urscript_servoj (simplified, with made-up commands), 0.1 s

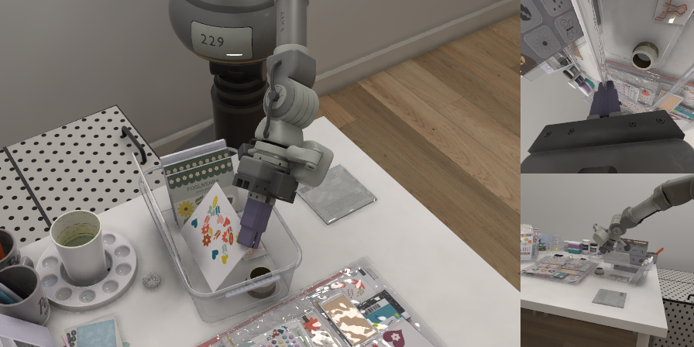R joints -32 71 -24 53 -25 22 4, 800 217 125, 73 -16 -67, -47 60 -65, 2. Torso joints 87. Camera 1540 411 1004, -70 -16 -69, -22 98 -1
servoj([-0.5660, 1.2466, -0.4103, 0.9280, -0.4380, 0.3798, 0.0719])
rq_move(250)
set_torso([0.087])

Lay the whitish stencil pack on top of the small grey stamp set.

servoj([-0.6109, 1.0728, -0.4160, 1.0996, -0.4485, 0.3859, 0.0472])
rq_move(255)
